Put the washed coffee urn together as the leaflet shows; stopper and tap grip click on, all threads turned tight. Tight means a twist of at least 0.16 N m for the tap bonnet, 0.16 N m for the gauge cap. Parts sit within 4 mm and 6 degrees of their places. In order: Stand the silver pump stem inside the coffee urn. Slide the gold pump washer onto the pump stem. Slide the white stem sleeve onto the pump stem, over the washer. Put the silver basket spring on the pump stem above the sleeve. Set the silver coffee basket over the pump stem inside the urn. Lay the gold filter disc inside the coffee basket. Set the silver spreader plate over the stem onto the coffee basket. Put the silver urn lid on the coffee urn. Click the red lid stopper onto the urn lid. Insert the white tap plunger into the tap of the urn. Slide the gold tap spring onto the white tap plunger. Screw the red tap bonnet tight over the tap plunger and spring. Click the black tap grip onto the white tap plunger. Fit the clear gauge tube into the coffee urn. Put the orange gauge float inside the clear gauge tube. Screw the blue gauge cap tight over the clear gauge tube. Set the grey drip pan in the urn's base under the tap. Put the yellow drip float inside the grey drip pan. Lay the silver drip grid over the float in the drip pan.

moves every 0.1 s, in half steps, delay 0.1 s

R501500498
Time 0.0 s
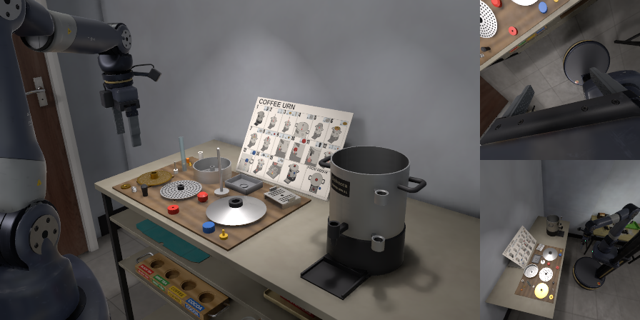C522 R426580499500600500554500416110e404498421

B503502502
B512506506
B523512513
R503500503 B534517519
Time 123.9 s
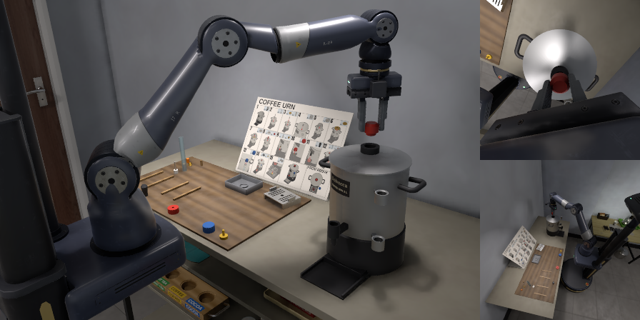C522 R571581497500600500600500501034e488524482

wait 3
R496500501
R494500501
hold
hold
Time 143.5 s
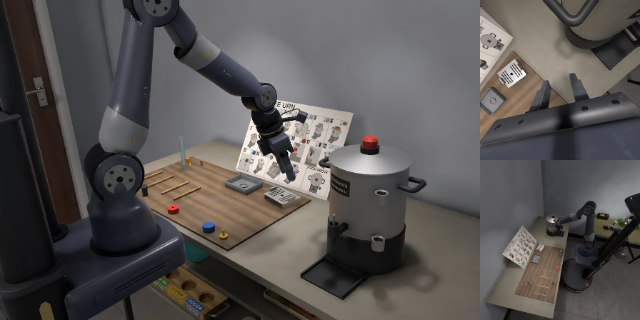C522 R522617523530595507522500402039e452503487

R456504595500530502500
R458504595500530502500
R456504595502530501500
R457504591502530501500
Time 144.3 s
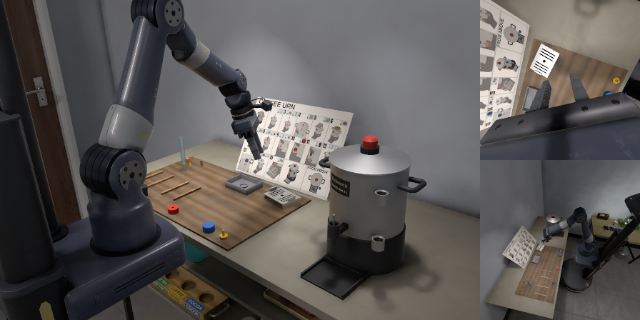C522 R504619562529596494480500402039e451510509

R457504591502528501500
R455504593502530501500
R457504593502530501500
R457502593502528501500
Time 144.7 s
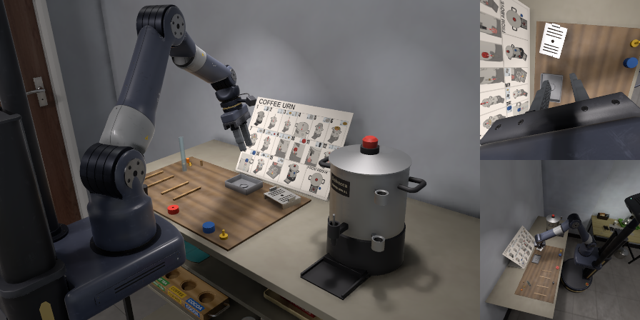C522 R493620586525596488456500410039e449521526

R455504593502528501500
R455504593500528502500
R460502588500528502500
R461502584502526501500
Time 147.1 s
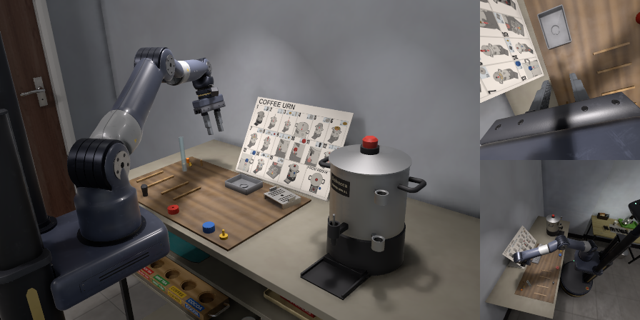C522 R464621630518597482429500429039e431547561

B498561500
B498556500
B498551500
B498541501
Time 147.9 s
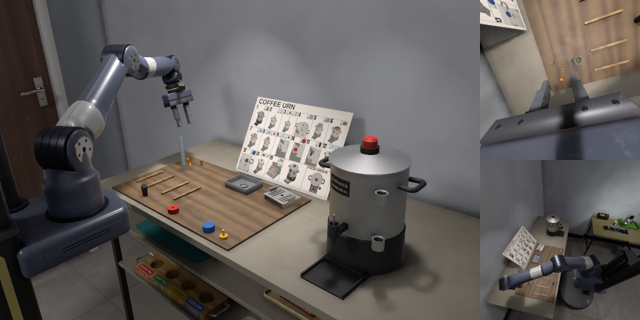C522 R434622656518597482430500429039e402546587

hold
hold
hold
hold
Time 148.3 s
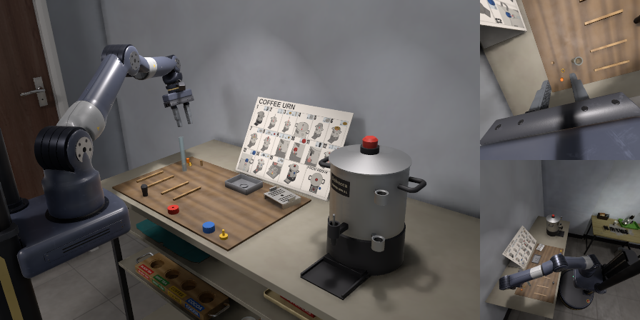C522 R435622656518597482430500429039e402547587

hold
R498528509
R496560517
R498588515
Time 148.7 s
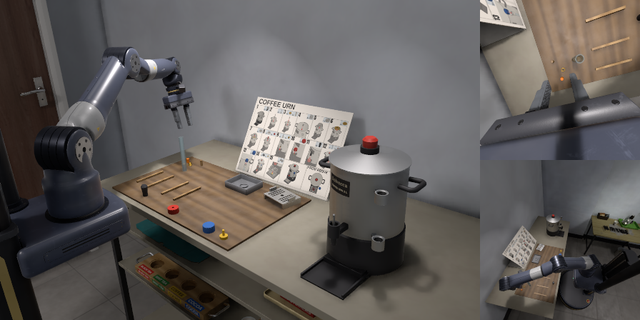C522 R434628658518597482429500429039e402552589

R499600504
R503602489
R505592480
R505570480
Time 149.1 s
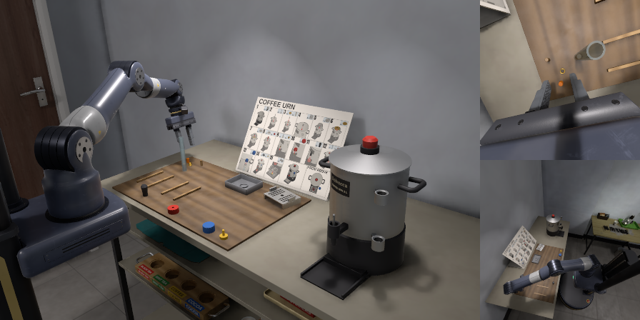C522 R435650658518597482429500429039e403561593

R502550483
R501522489
R501504496
hold
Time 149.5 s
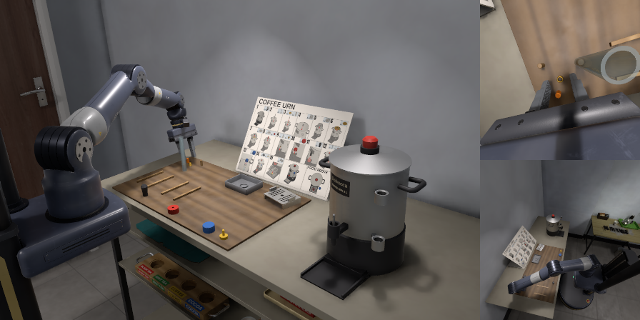C522 R435657656518597482429500429039e404563593

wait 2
R501514498
R503528497
R501530498
R500520498
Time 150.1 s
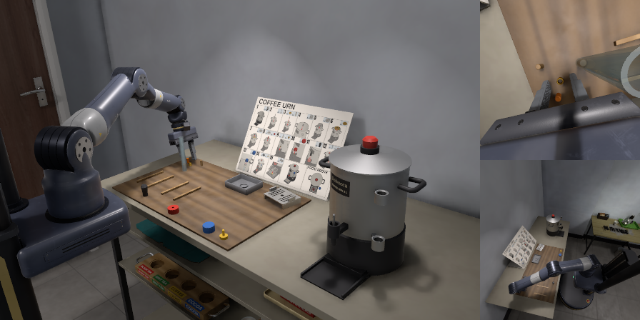C522 R435661656518597482429500429039e404566594

R500510498
hold
hold
R500498498500500500495
hold
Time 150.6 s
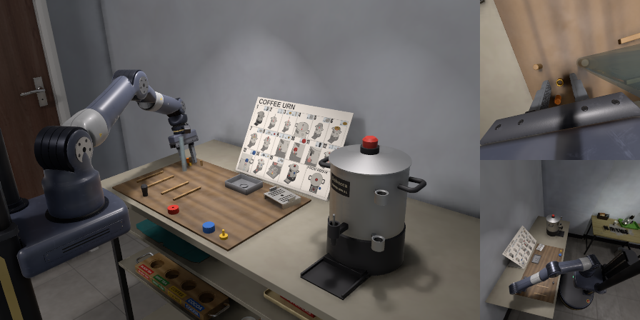C522 R435663656518597482429500429039e404567594

R499498496500500500495
R501498496500500500495
R501498498502500500495
R500498498502500500495
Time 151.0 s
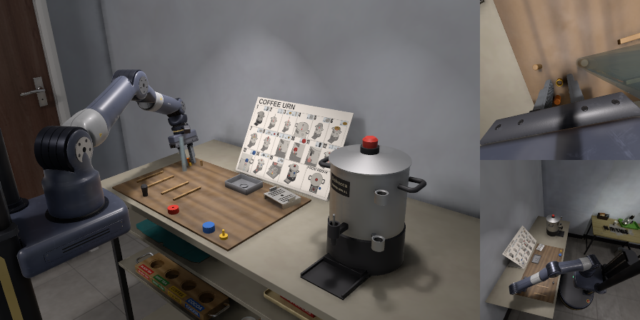C522 R435663656518597482429500429026e404567594

R500496498500500500495
R500496498500500500495
R500498498500500500495
R500498498500500500495
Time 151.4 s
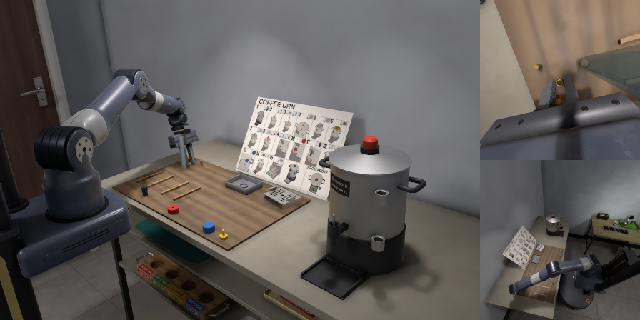C522 R435663656519597482429500429019e404567594

R501498498500500500495
R501498498
hold
R500498498500500500495
hold
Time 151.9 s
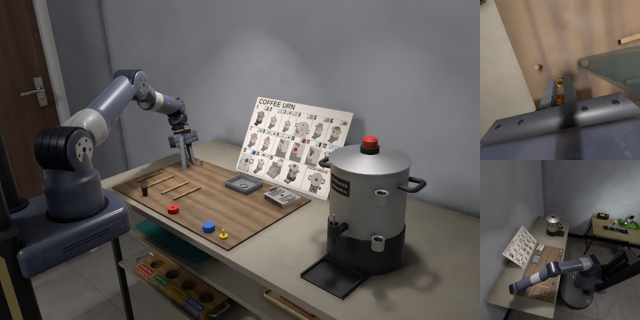C522 R435663656519597482429500429015e404567594

hold
R500466498
R500432502
R500406508502502501500
R502398510
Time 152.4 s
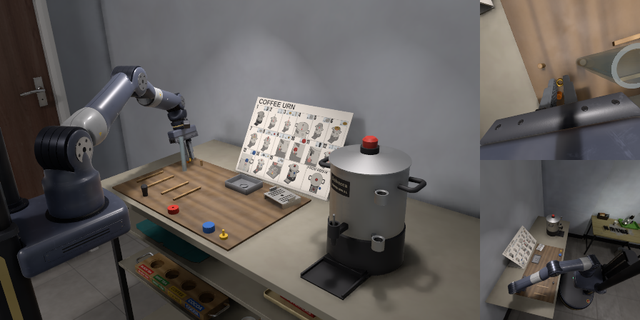C522 R435656656519597482429500429015e404563593

R509388502
R517396485
R532410461500496500500
R544426436498492500500
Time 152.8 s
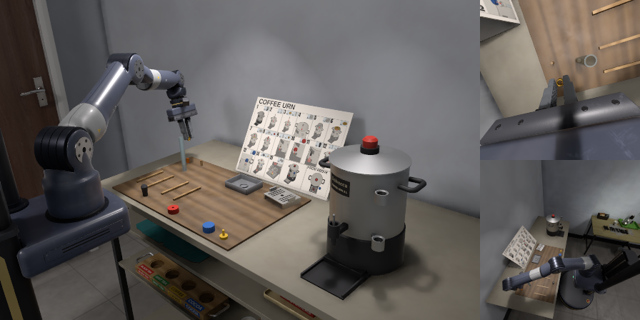C522 R437634657518597483429501430015e404552589

R552446417498488500500
R556460410500486500500
R557470406500486500500
R555478406500488498500
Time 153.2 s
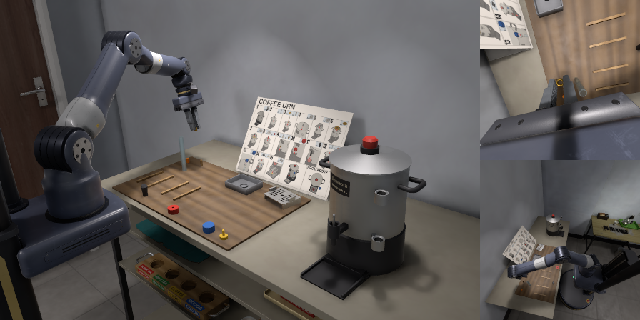C522 R450620638519597484436500423015e409530573

R553486407500488498500
R554488402500486500500
R554492402498488500500
R556494400498488500500
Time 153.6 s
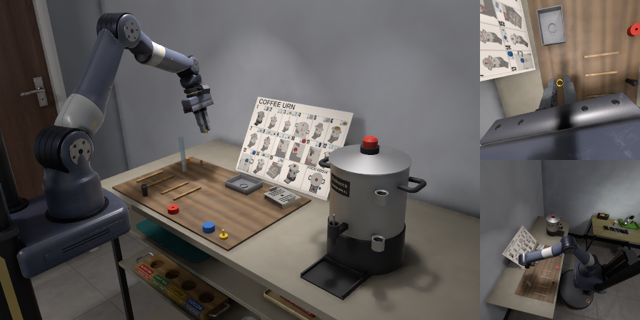C522 R460618620521597486443501418015e411522563

R553494405500488500500
R553494405500488500500
R553494405500488500500
R553494405500488500500
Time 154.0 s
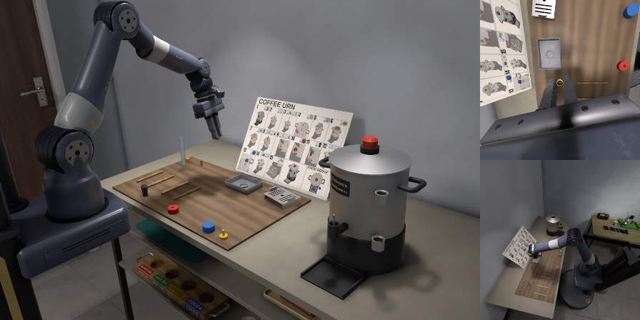C522 R472617599522597488451500413015e415515551

R553494405500488500500
R553494405500488500500
R553496405500488498500
R554496402498488499500
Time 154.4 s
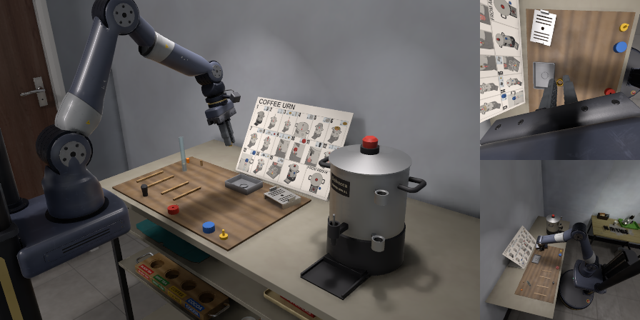C522 R485616576523597491460501408015e418510537

R555494404498486500500
R555494404500486500500
R553496405500488500500
R553496405500488498500
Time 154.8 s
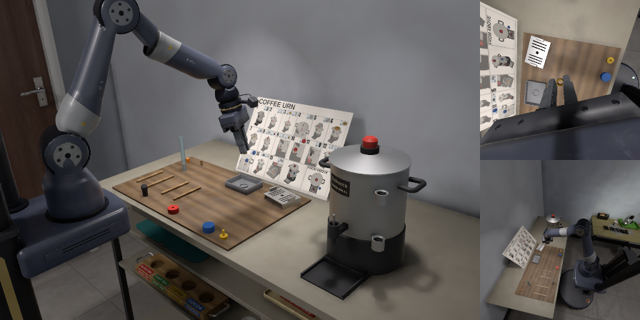C522 R496615557524597493469500405015e421509530

R553494405500488498500
R553494405498488500500
R553496405498488500500
R555496404500488500500
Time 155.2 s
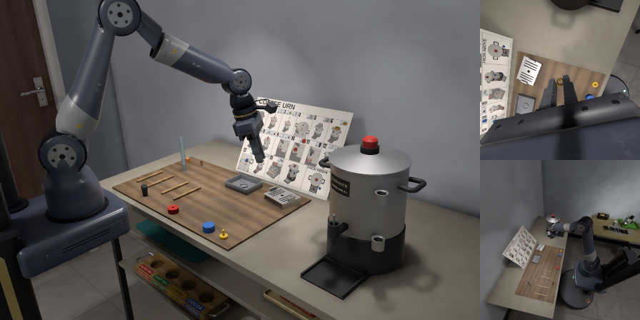C522 R509614534524597495479500402015e428510519

R553496407500488500500
R551496407500488500500
R553494405500486498500
R553494405500486498500
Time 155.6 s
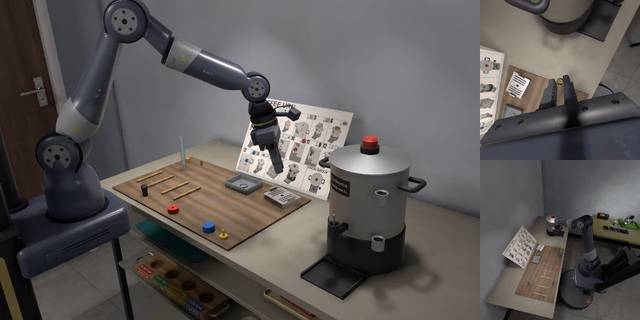C522 R521614513525597498488501401015e435514510

R553496405498488500500
R553496405498488500500
R551496407500488498500
R551496407500488498500
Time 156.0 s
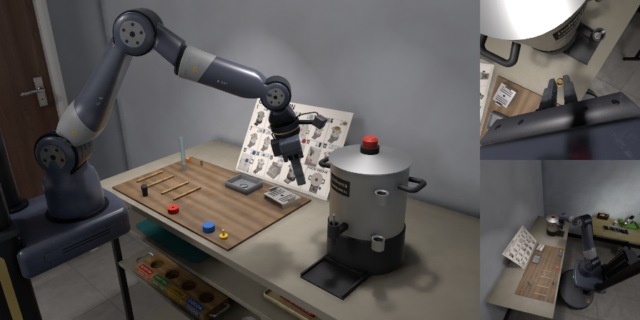C522 R533613492525597500498500400015e443522500

R550496409500488500500
R547500416500490500500
R536506436500492498500
R522512457500494498500
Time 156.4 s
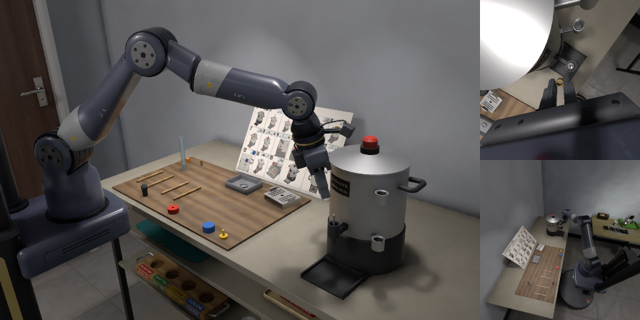C522 R544613473525597502507501400015e451532490

R510508481
R503502495
hold
hold
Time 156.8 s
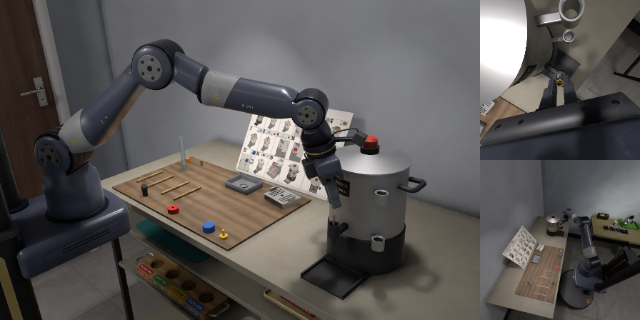C522 R546614469525597503509501400015e453535489

hold
hold
R497498503
R495498505
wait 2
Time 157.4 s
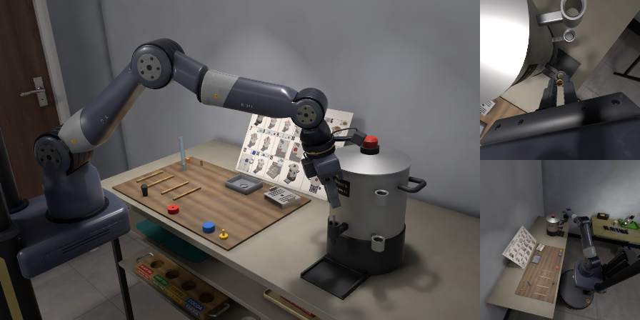C522 R546614470525597503509501400015e452534489

hold
R500516502
R501532504
R499532502
R498524500
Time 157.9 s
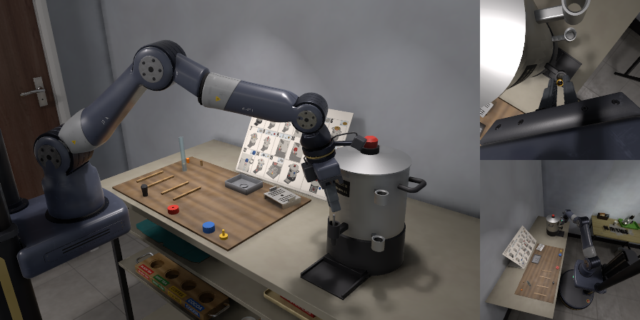C522 R546618470525597503509501400015e453536489

R498522500
R498522500
R498520500
R498518500
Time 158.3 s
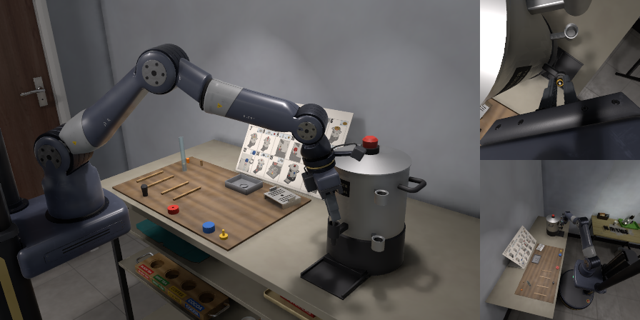C522 R546623470525597503509501400015e454538489

R498510500
R498504500
hold
hold
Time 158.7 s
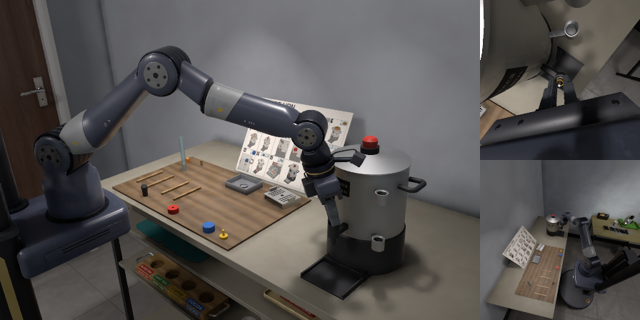C522 R546626470525597503509501400015e455539489

R498498500500500500516
hold
hold
hold
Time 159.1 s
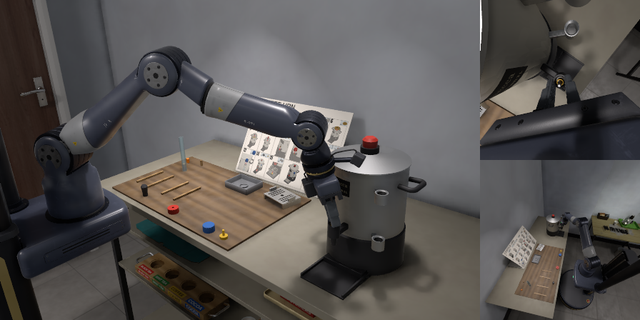C522 R546626470525597503509501400030e455539489

hold
hold
R496468501
R492440502500498500529
R475450516500490500500
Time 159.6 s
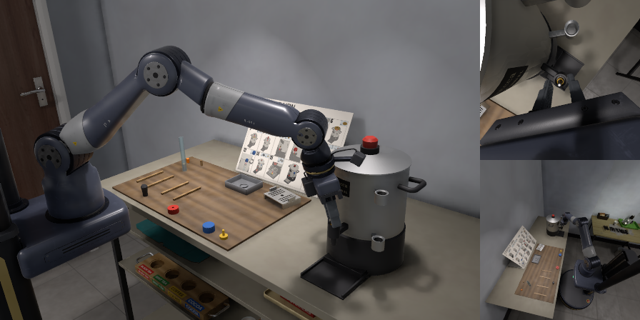C522 R546624470525597503509501400031e454538489

R457480533500480498500
R442502547500472498500
R431516556501466498500
R428522559502464500500
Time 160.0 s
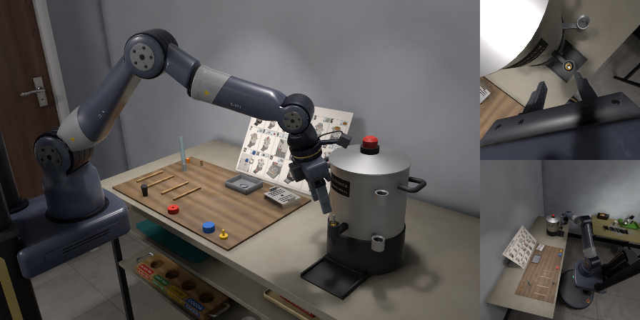C522 R536619478526596507525500403060e446526493

R426524559502462500500
R426524559501462498500
R426524559501464498500
R428522559502464500500
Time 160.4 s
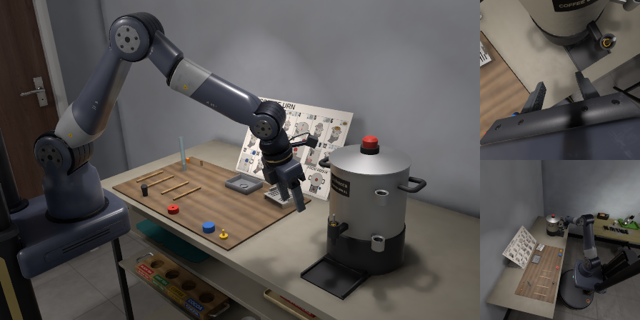C522 R521624491524596515551500414060e438518497

R426524559502462500500
R428524557501464498500
R424524560501464498500
R428524557502464500500
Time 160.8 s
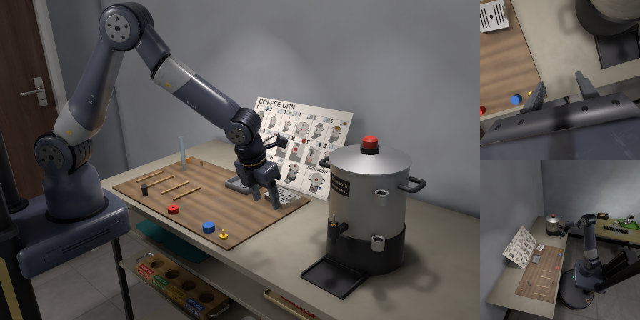C522 R505630504521595522573500431060e433514501

R428524557502464500500
R428524557502464500500
R426524558502462500500
R428524557502464500500
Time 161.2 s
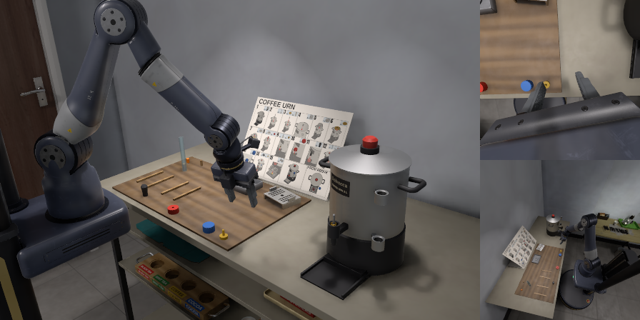C522 R491635515516595527587500451060e431512504

R428524557502464500500
R426524558504464501500
R424524558504464501500
R423524556502462501500
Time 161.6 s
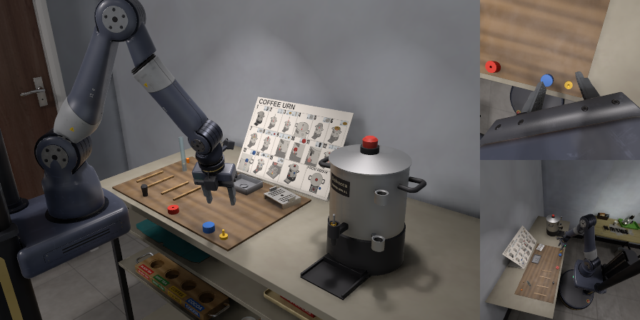C522 R475640528508594532597500476060e430511509

R425524556502462501500
R429524555504464501500
R427524555504464499500
R427524553502464500500
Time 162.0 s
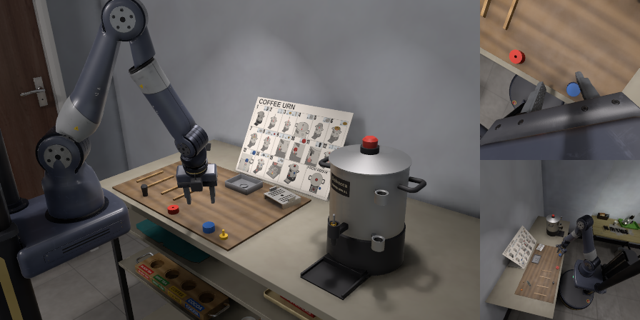C522 R459646540498594535600500505060e431512516

R425524554502464501500
R427522553502466501500
R434522549502468501500
R444518541502472501500
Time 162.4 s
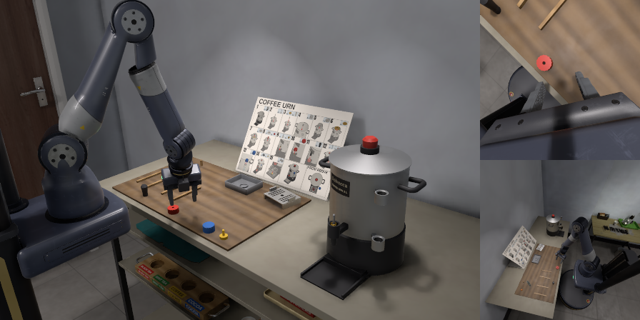C522 R443651553489593534595500531060e432514526

R462512528502480500500
R479506514502490500500
R493500504
hold
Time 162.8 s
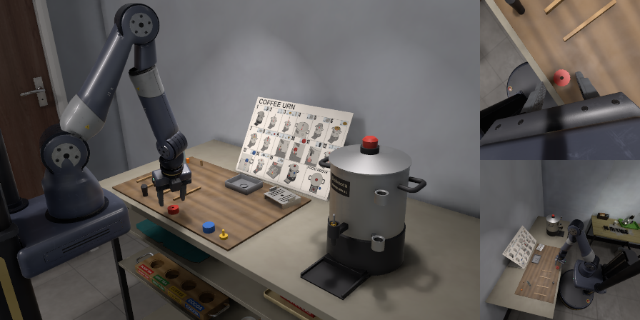C522 R434655559483593533589500545060e432517534

hold
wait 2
R501500498
R501502498
hold
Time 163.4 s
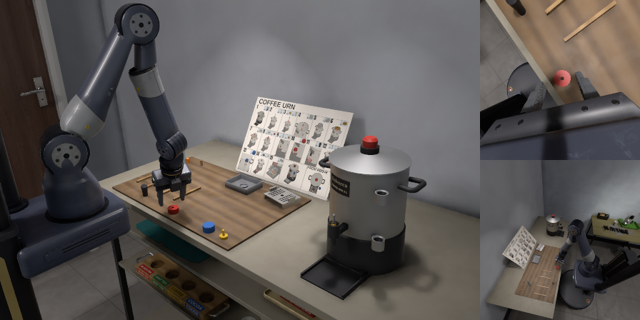C522 R434654559483593533589500545060e432517534

hold
hold
R501520504500498500500
R500540508
R499540506
